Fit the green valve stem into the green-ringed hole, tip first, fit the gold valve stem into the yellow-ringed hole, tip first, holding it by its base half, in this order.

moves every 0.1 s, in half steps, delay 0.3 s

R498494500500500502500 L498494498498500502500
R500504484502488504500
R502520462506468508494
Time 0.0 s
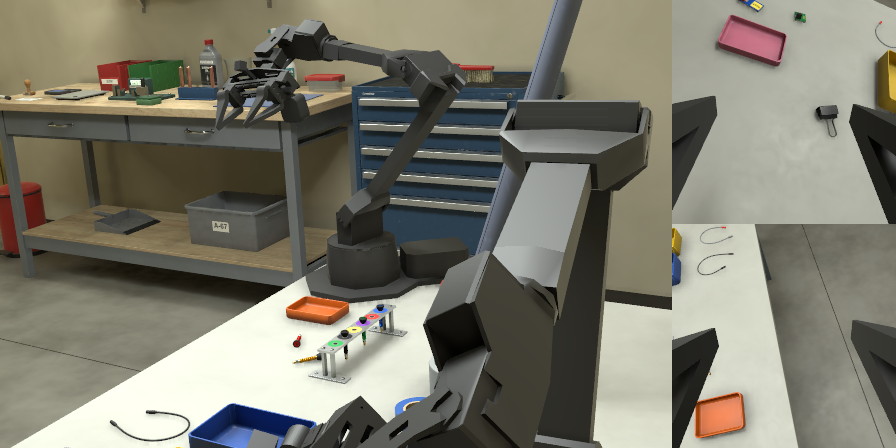C516 R453567622455561434421508561066 L478595376432558544537475590066

R506538434512440518500
R507552412520416530497
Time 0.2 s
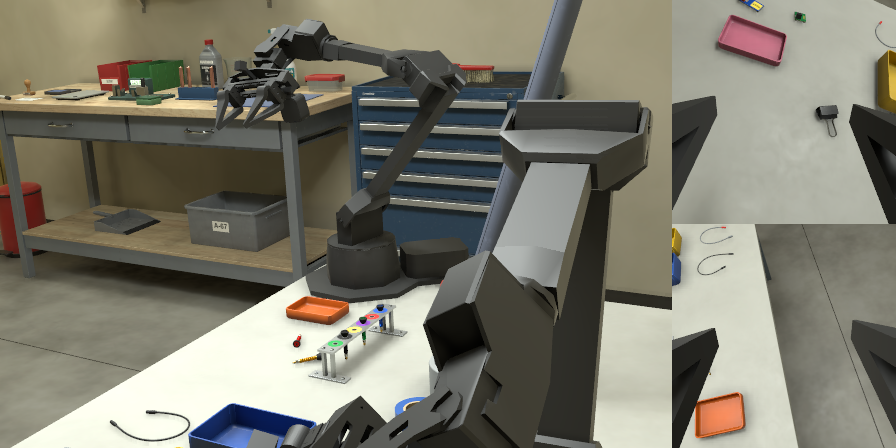C516 R453567622455561434421508561066 L478595376432558544537475590066

R509556400524400546500
R509554398526394556497
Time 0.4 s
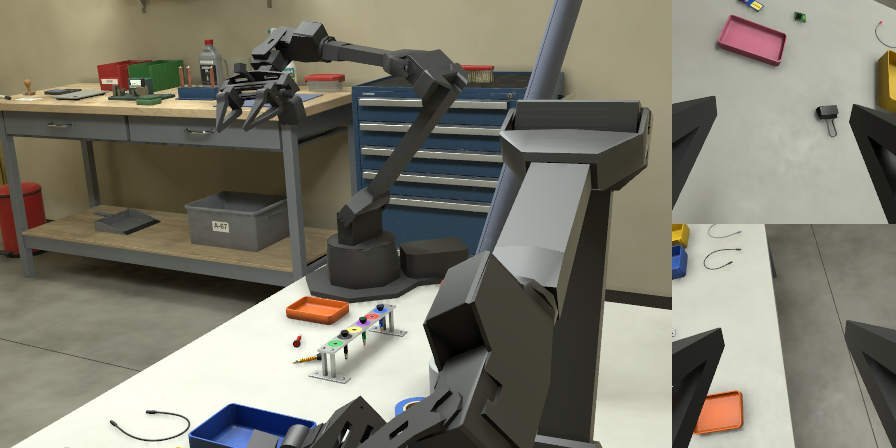C516 R454569619460561432415504553060 L478595376432558544537475590066

R513554404526394564500
R517554410524396570497
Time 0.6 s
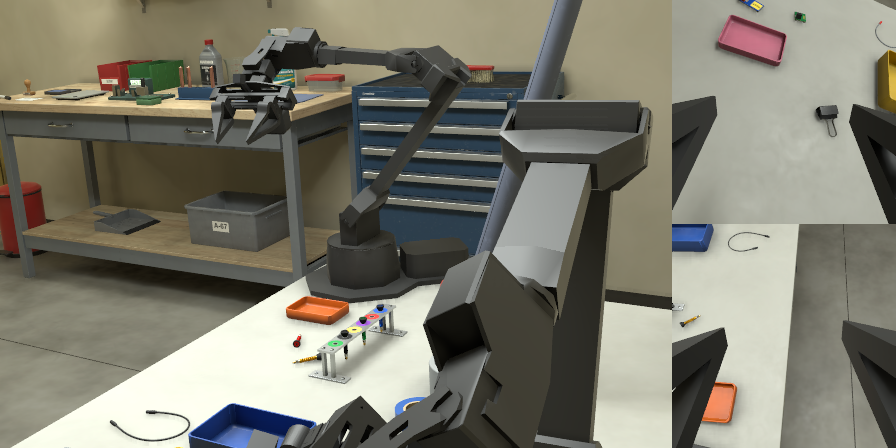C516 R454573612472562427405493530057 L478595376432558544537475590066

R525554418521398576500
R531552426519398580500
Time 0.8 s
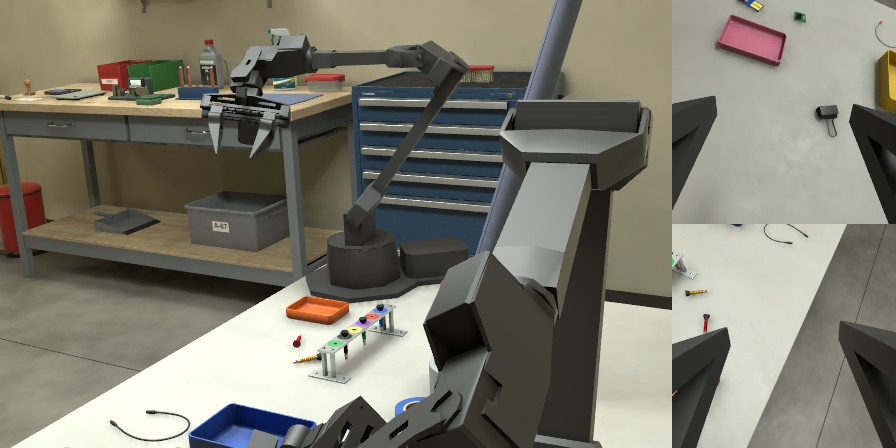C516 R455577603485565425403475498054 L478595376432558544537475590066

R540548432515400584500
R546544438513400586495
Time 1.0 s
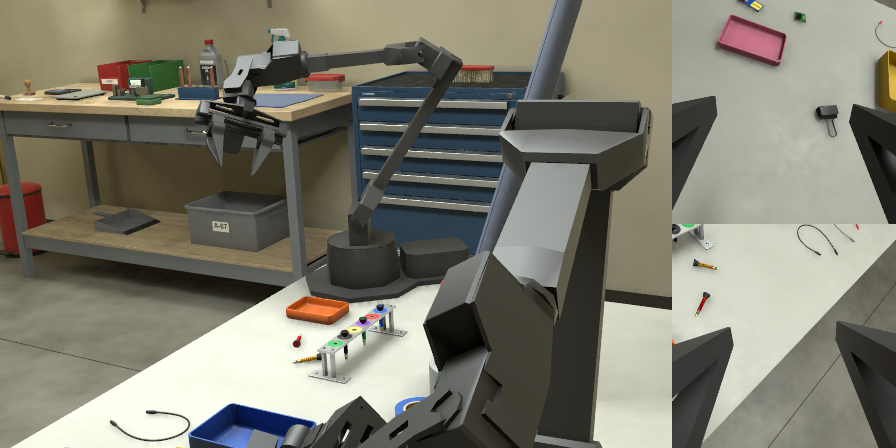C516 R457582596494568427416457467051 L478595376432558544537475590066

R552542442509398586500
R556540446507398586497
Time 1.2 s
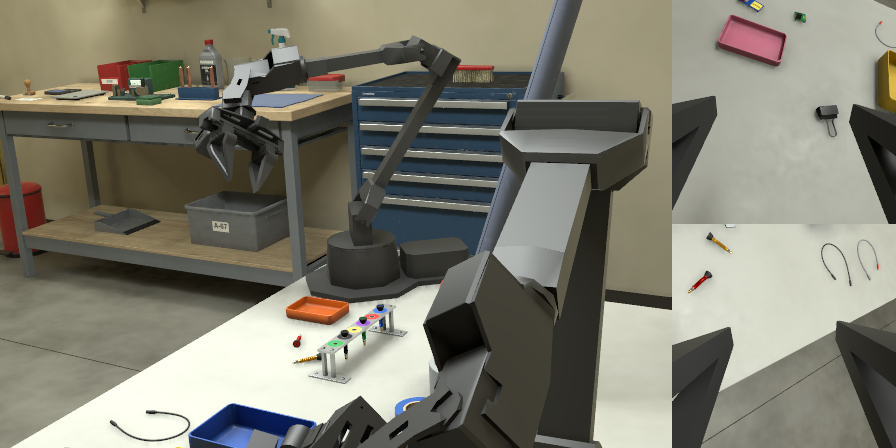C516 R460586590500571429442442443051 L478595376432558544537475590066

R558540450503396584500
R560540454501396582500
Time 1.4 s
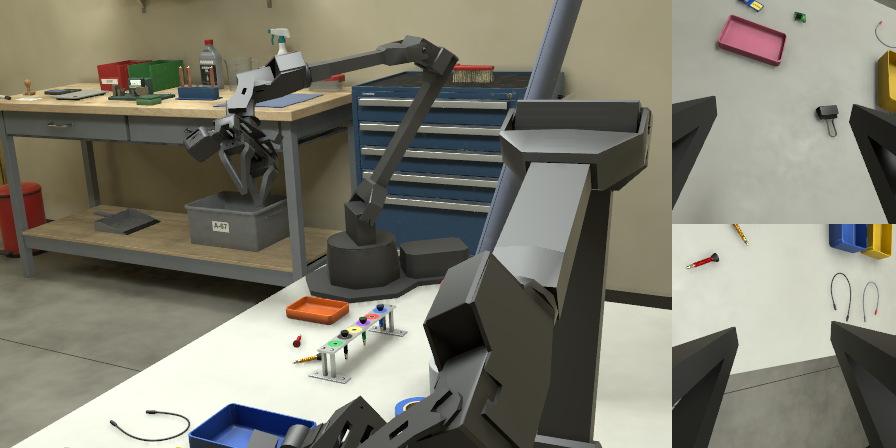C516 R464590585503573432476435428046 L478595376432558544537475590066

R564544456499394580500
R570548458499392576494
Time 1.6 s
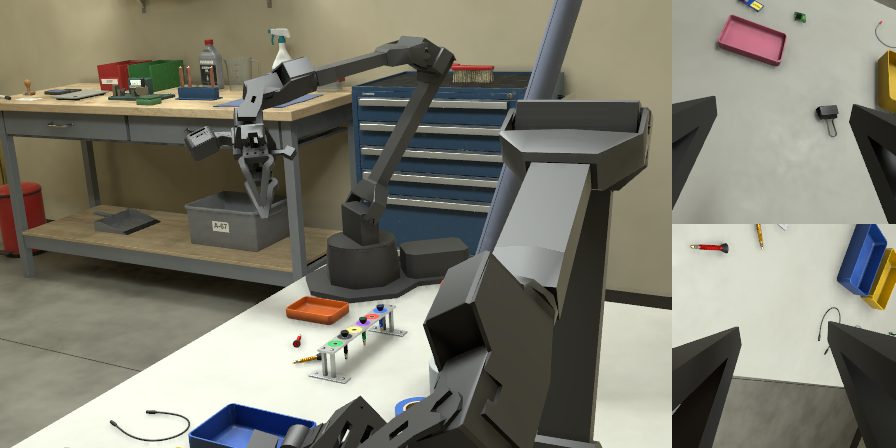C516 R468594581505576435515435426043 L478595376432558544537475590066

R574552457498390572500
R576552457498388568497
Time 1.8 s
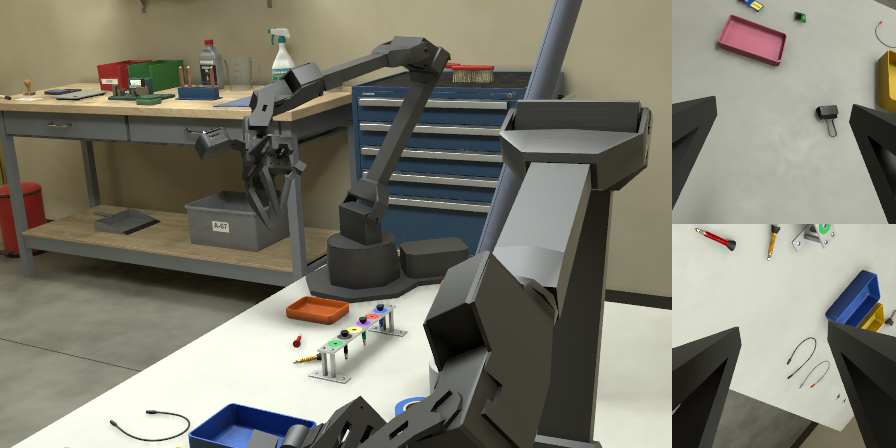C516 R473598577507577437552443436043 L478595376432558544537475590066

R580552453496386562500
R584550449496386558500
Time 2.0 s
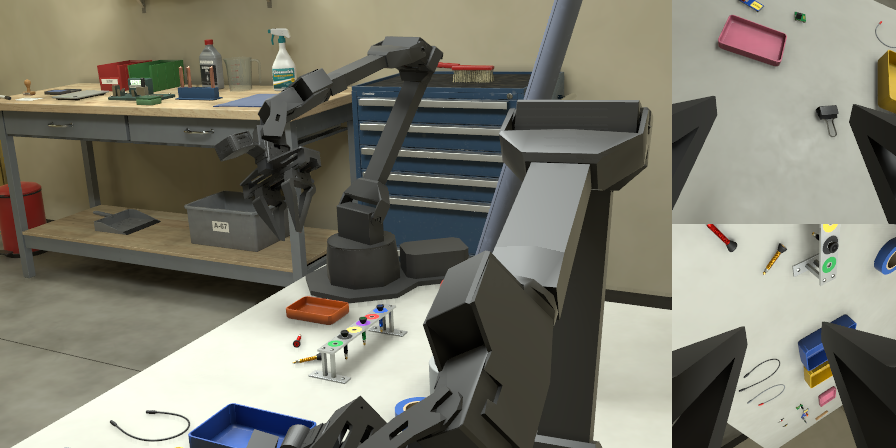C516 R479602573510579440580458458037 L478595376432558544537475590066

R582554451498400546500
R576560463502422530500
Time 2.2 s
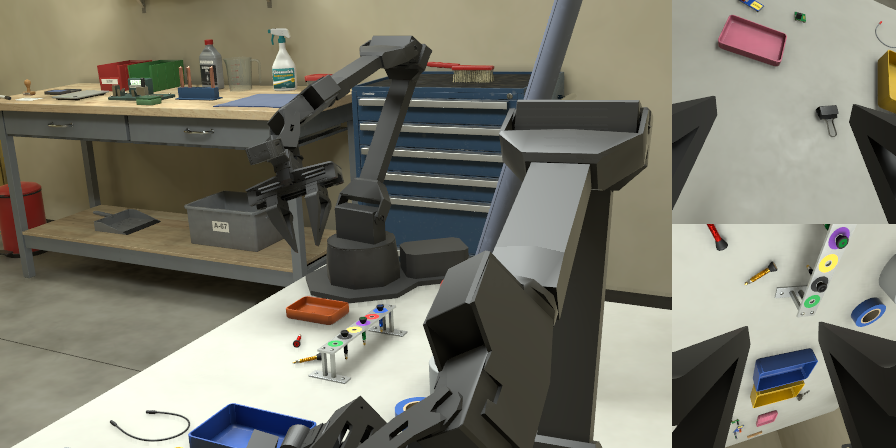C516 R485606570514581443596475487034 L478595376432558544537475590066

R554558476502452516500
R530550488502476508497
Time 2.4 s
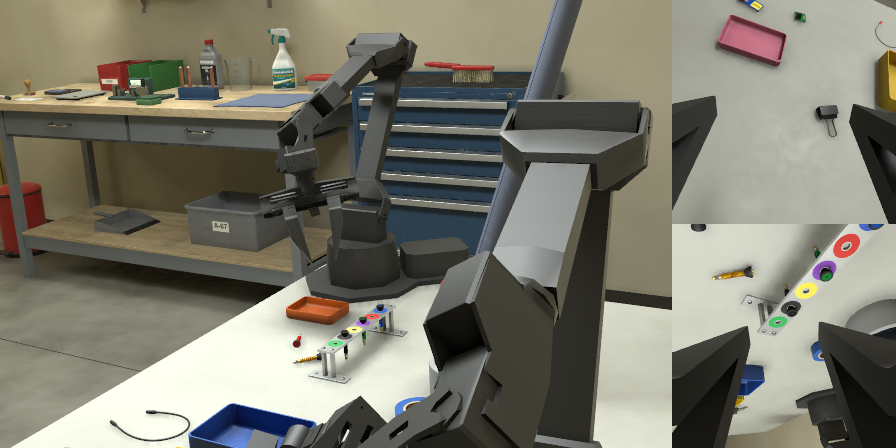C516 R492610566518583448598491520034 L478595376432558544537475590066

R510536494500492502497
hold
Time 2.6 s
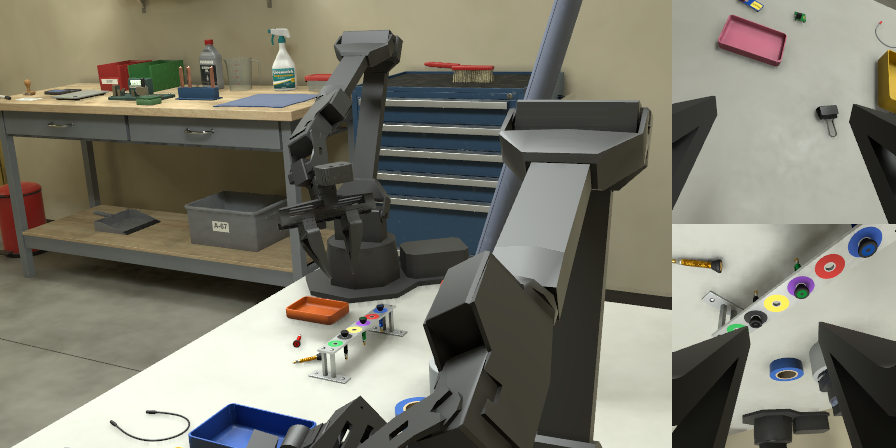C516 R499615563522585453591499541034 L478595376432558544537475590066

R500508496
hold
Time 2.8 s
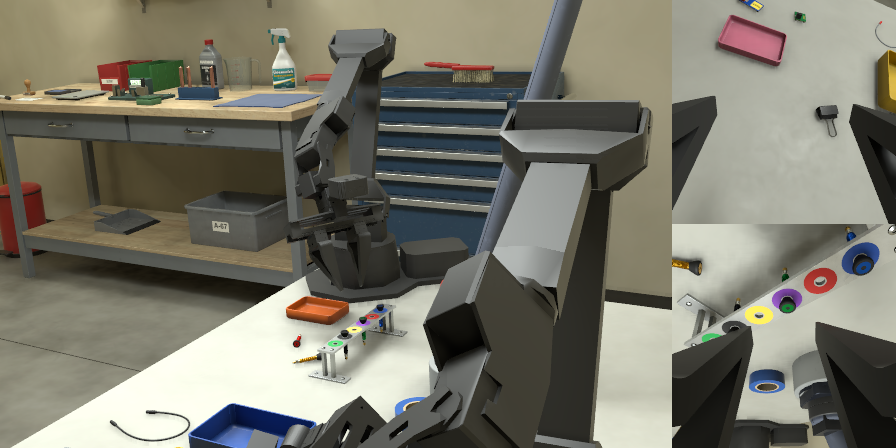C516 R501620562524586455588500547031 L478595376432558544537475590066

hold
hold
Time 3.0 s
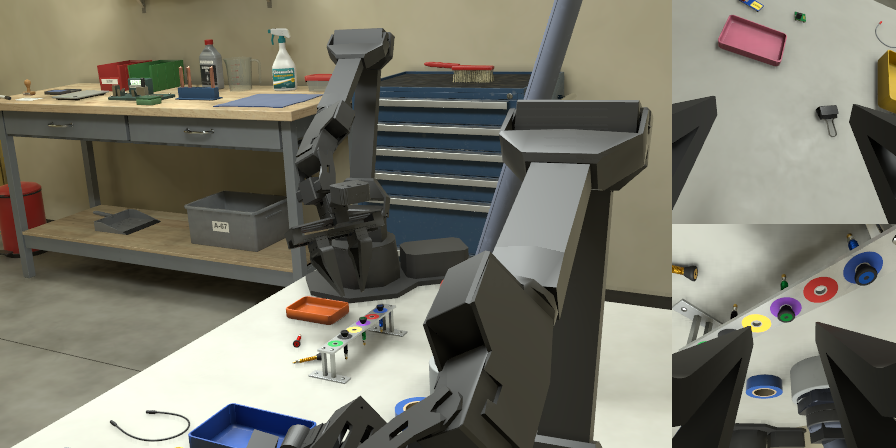C516 R501621562524586456588500548031 L478595376432558544537475590066

R508508478496498502494
R518518462494496504491
R524530460
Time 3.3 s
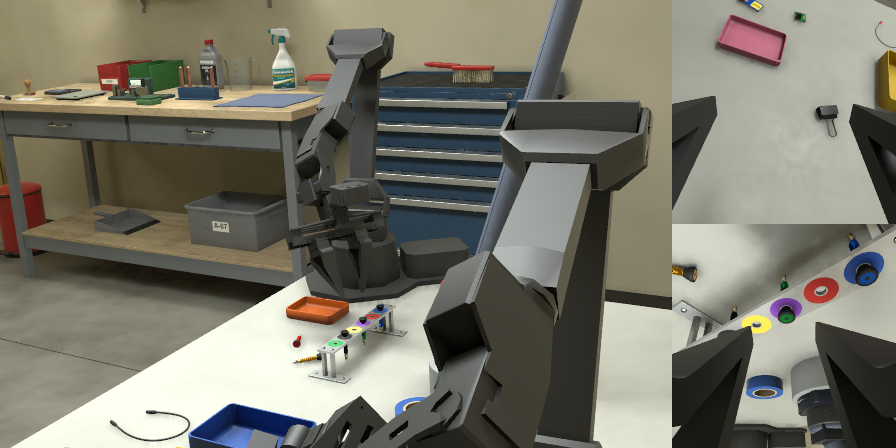C516 R501621562524586456588500548031 L478595376432558544537475590066

R522534470498496502500
R510532482
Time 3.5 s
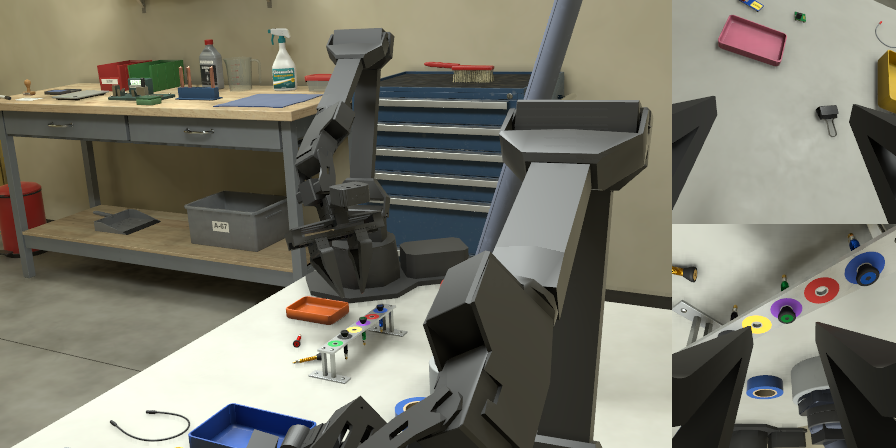C516 R501622562524586456588500547029 L478595376432558544537475590066

R504528492
R500518496
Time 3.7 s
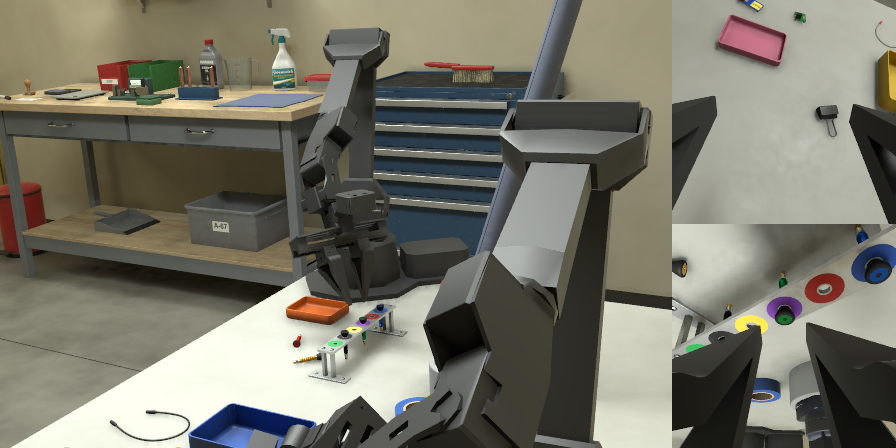C516 R503625559524586455587501549022 L478595376432558544537475590066

hold
R500502496498502500500
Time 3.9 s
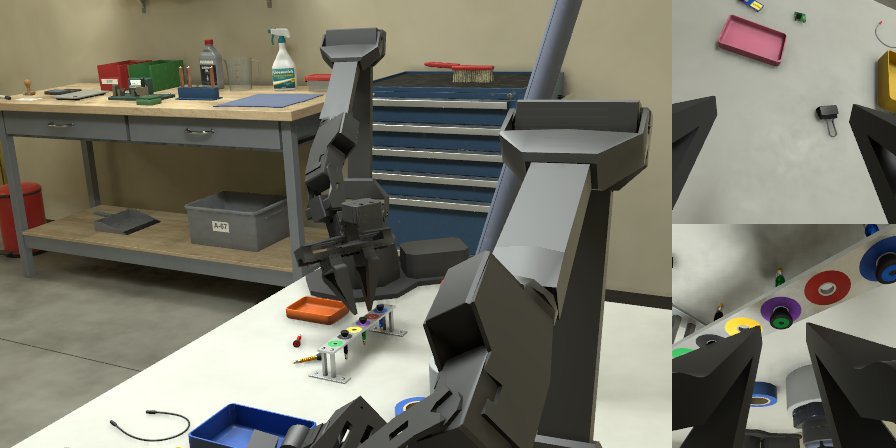C516 R505627557524586456587502550022 L478595376432558544537475590066

R500500498
hold
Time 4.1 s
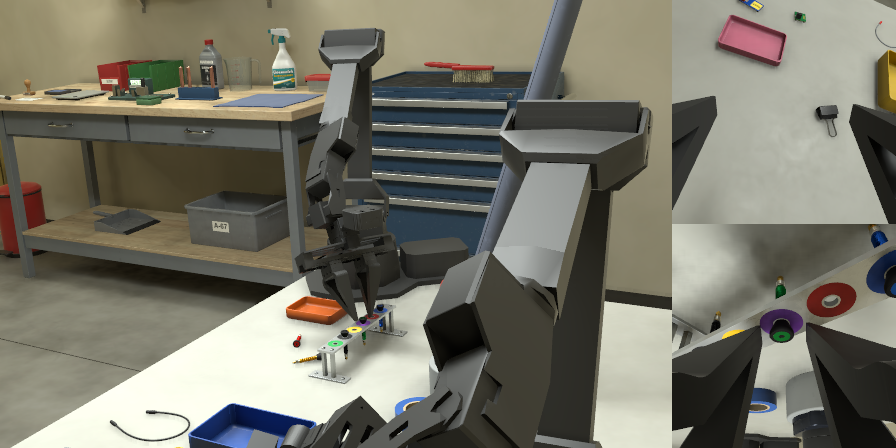C516 R505629557524586456587502550022 L478595376432558544537475590066

R500500498500500502478
hold
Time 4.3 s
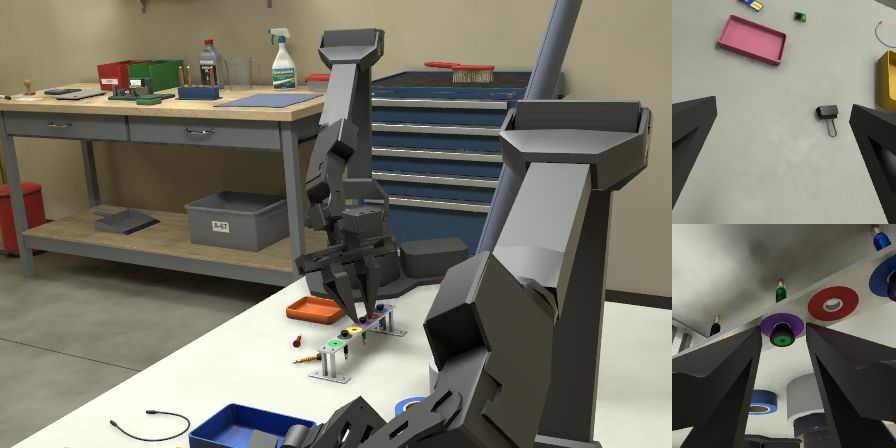C516 R505630557524586456587502550022 L478595376432558544537475590066

hold
R498498498498500502500
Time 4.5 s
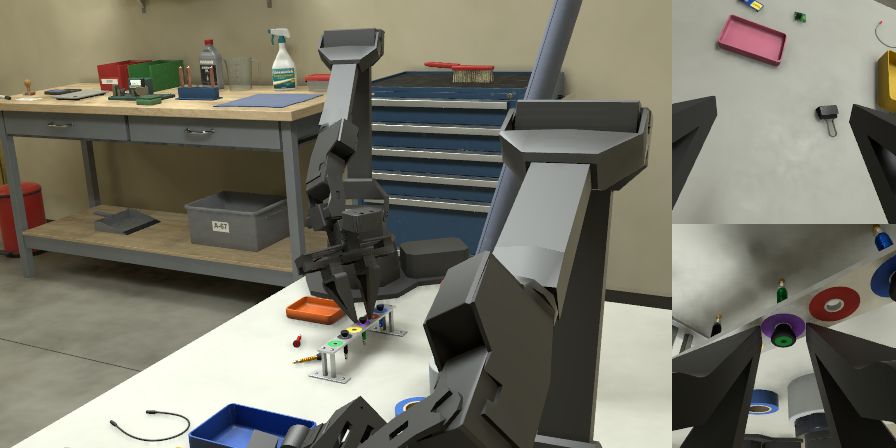C516 R504630557524586455587502549022 L478595376432558544537475590066

hold
hold
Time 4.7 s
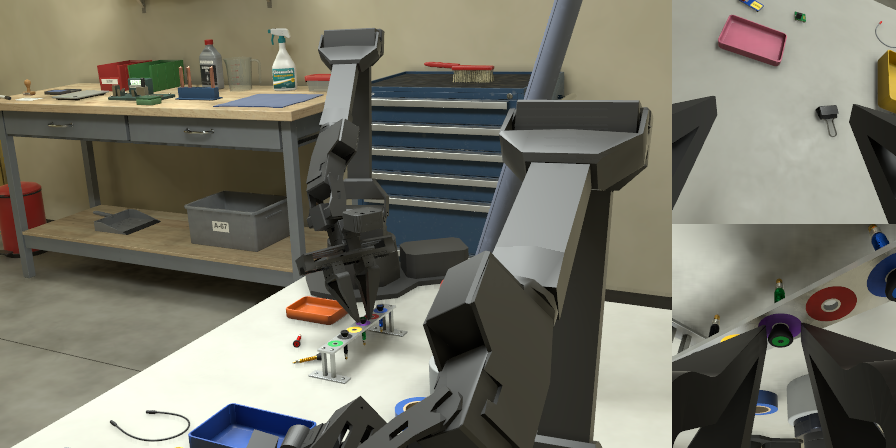C516 R505630557524586456587501549012 L478595376432558544537475590066

R498470494496500502500
R500442490494500502500
R500416488
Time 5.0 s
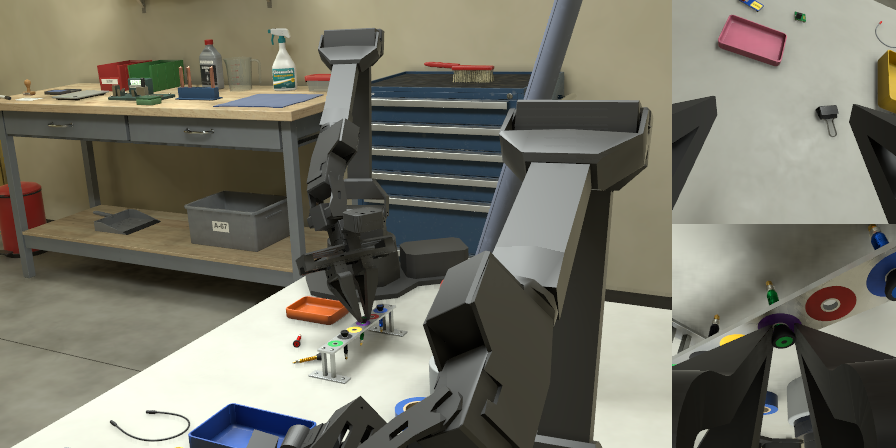C516 R505630557524586456587501549011 L478595376432558544537475590066

R500402484490496502500
R488416482494490504500
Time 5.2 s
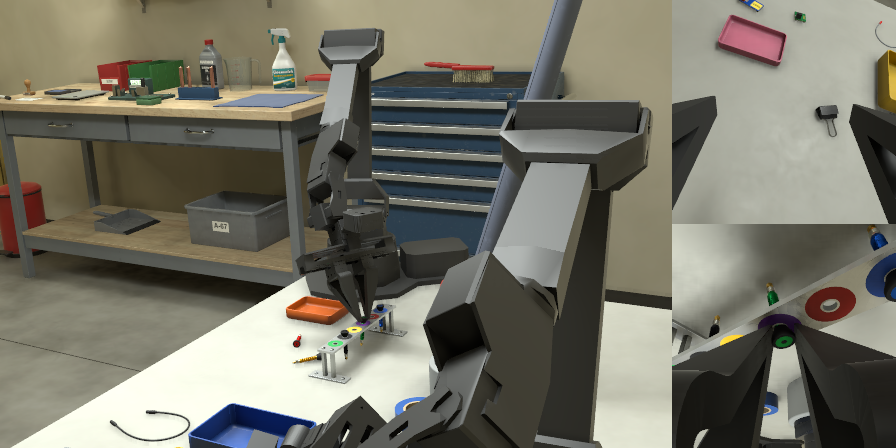C516 R505629557523587457588501548011 L478595376432558544537475590066

R478440480496490504500
hold
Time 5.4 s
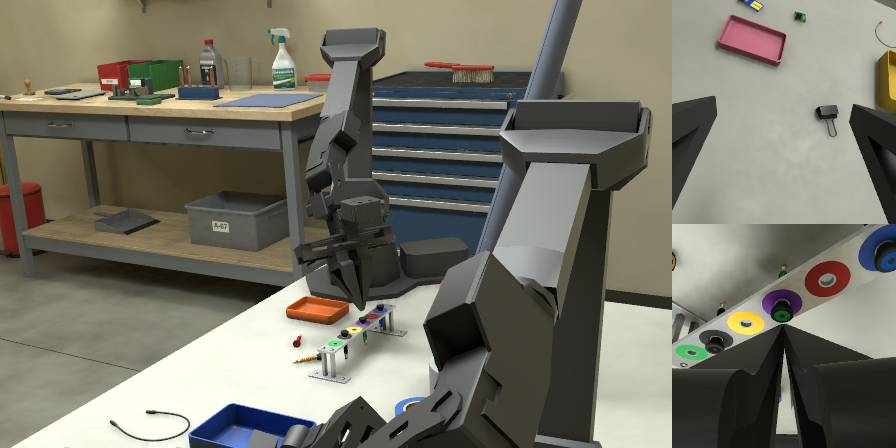C516 R505624557523587456588501548000 L478595376432558544537475590066

R486474486
hold
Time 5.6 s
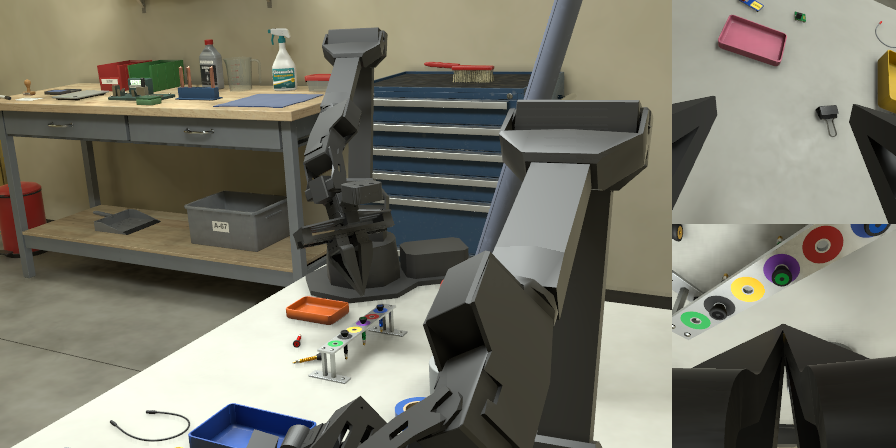C516 R504619556524587456586502551000 L478595376432558544537475590066

hold
R500492494
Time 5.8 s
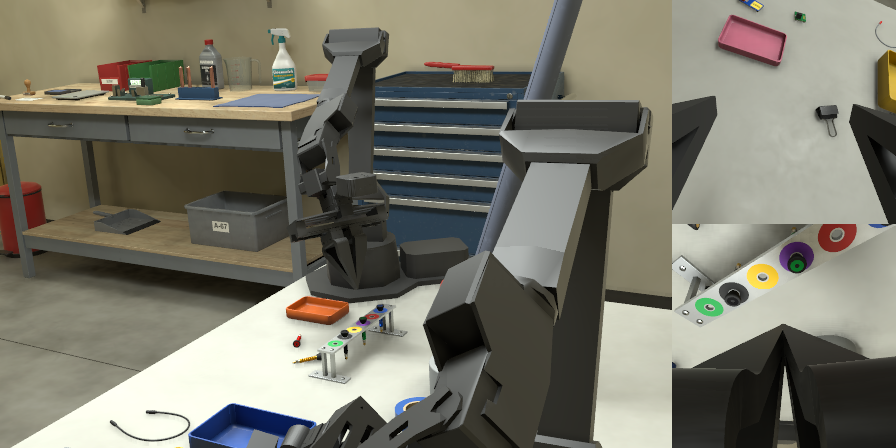C516 R502616555524587456586503552000 L478595376432558544537475590066

hold
hold
hold
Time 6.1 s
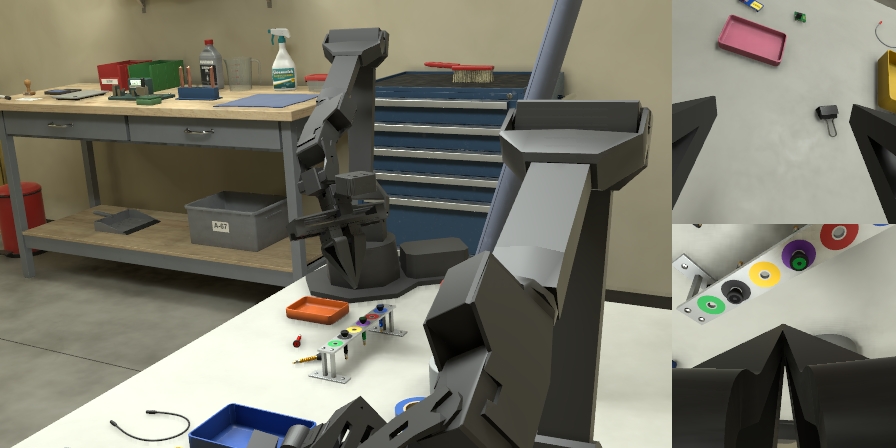C516 R502616555524587456585503552000 L478595376432558544537475590066

R500492496
R500492496496500500532
R498496512496502500500
R494500532494506498500
R492510538
R494520528496506498500
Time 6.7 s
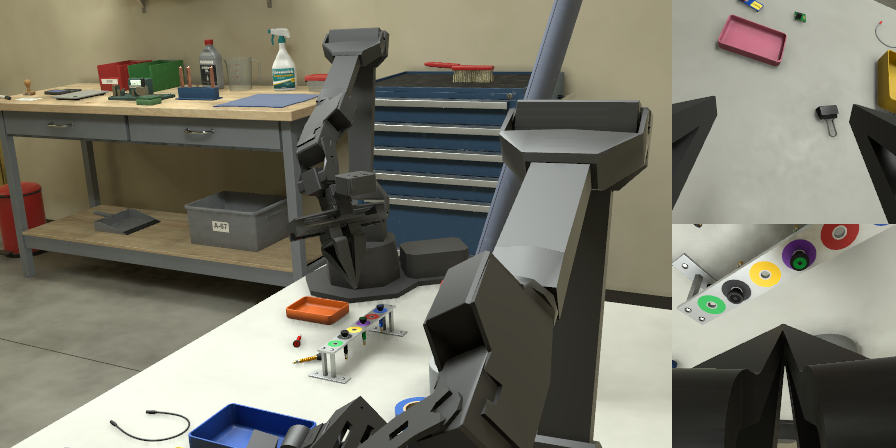C516 R502616555524587456585503552001 L478595376432558544537475590066

R496520514
hold
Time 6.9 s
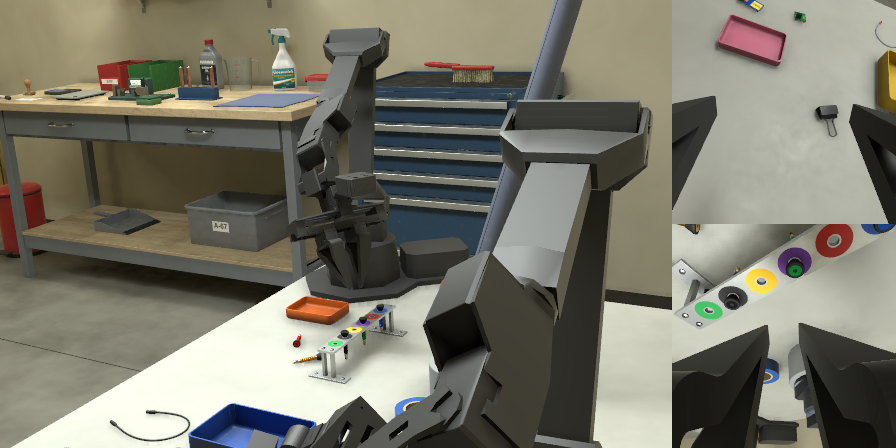C516 R502617557524587456586502552019 L478595376432558544537475590066

R498502500
hold
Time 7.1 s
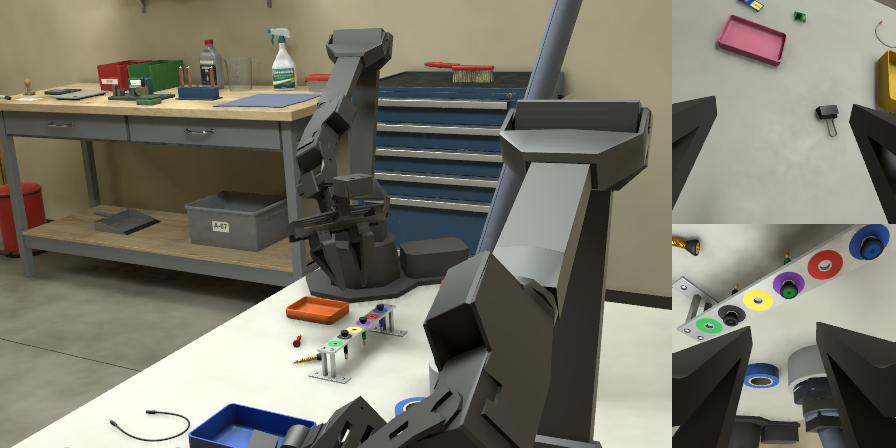C516 R502619560524586455586502551032 L478595376432558544537475590066

R500500498498502500493
R506512488
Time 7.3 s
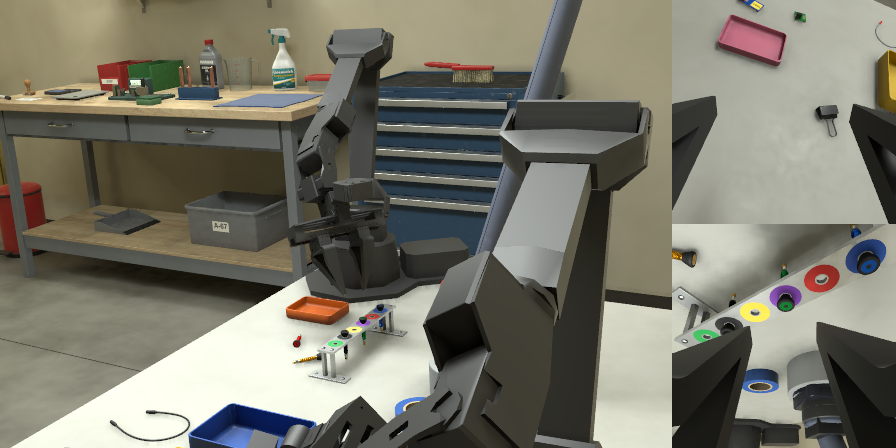C516 R502620561524586455586502550032 L478595376432558544537475590066

R514528476500502500493
R518540472
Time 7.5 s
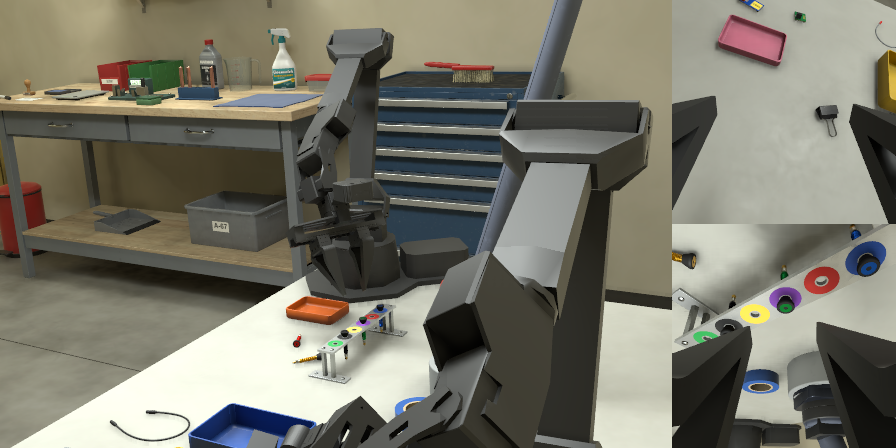C516 R502620561524586455587502550032 L478595376432558544537475590066

R516542474
R508536482
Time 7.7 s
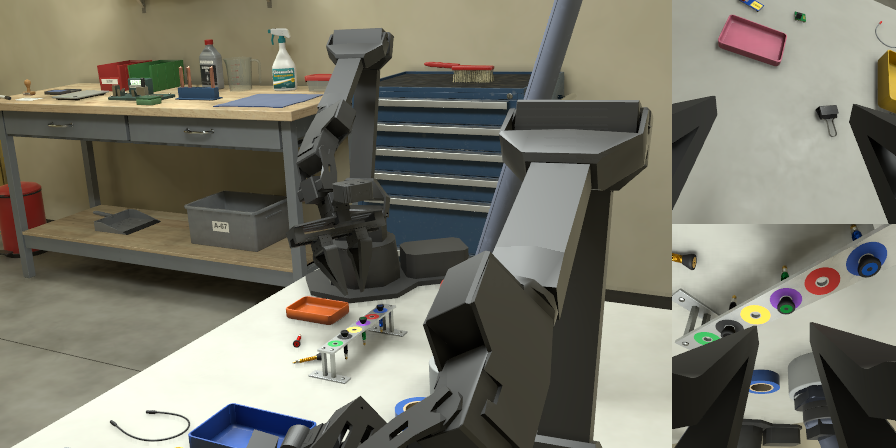C516 R502621561524586455587502550025 L478595376432558544537475590066

R502530488
R500520494
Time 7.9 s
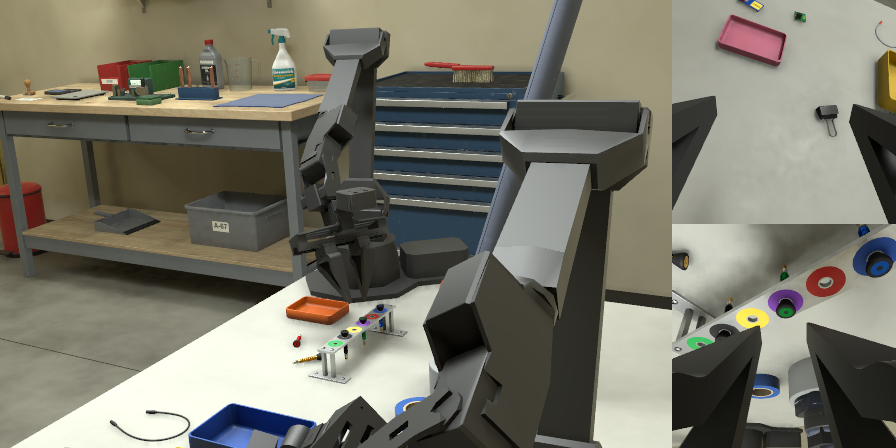C516 R503624559524586455587502550022 L478595376432558544537475590066

hold
hold
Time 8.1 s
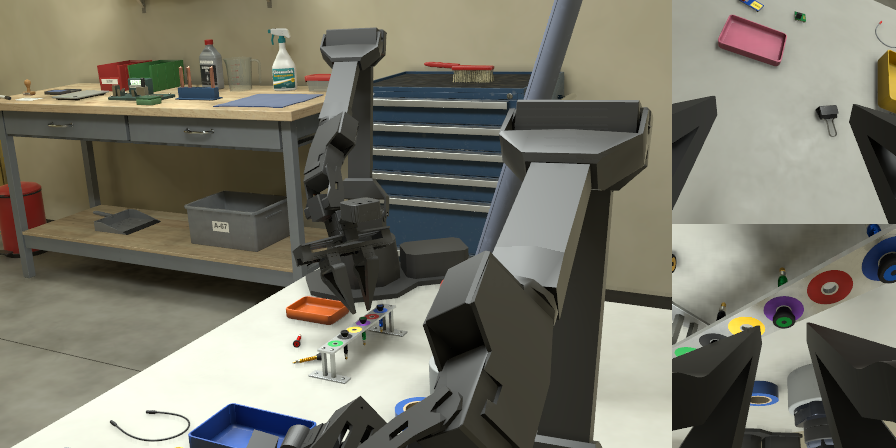C516 R504627557524586455587502550022 L478595376432558544537475590066

hold
R500498498500500500478
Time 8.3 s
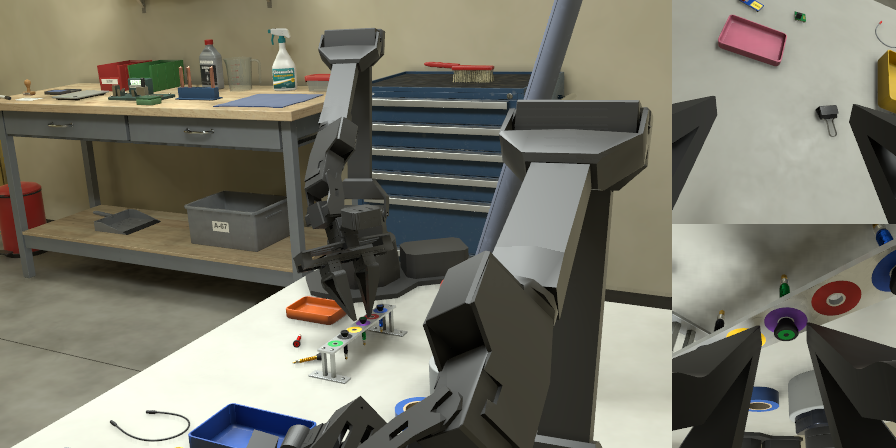C516 R504629557524586455587502550022 L478595376432558544537475590066

hold
hold
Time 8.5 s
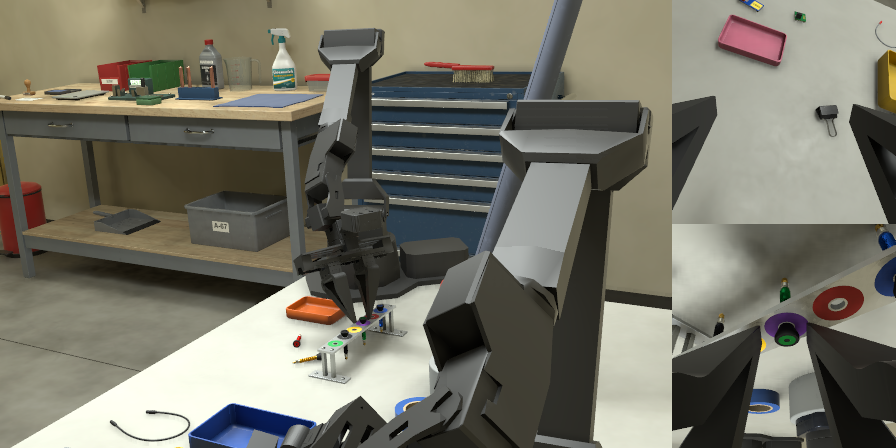C516 R504630557524586455587502549022 L478595376432558544537475590066

hold
R500498496498500500500
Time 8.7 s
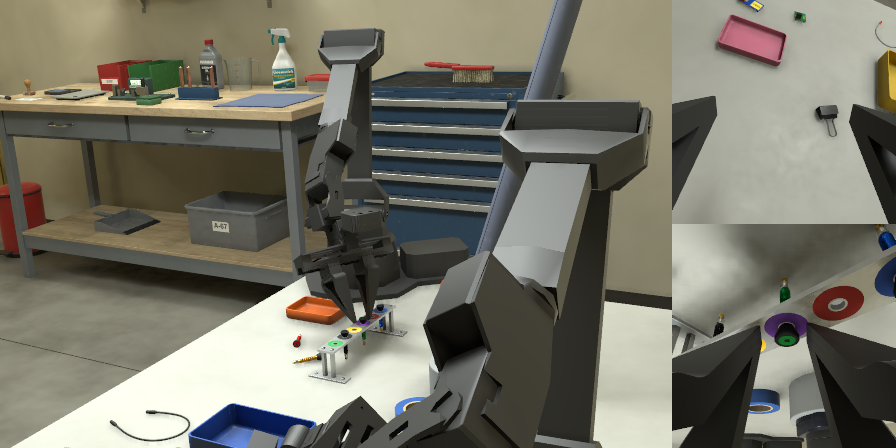C516 R504630557524586455587502549020 L478595376432558544537475590066

hold
hold
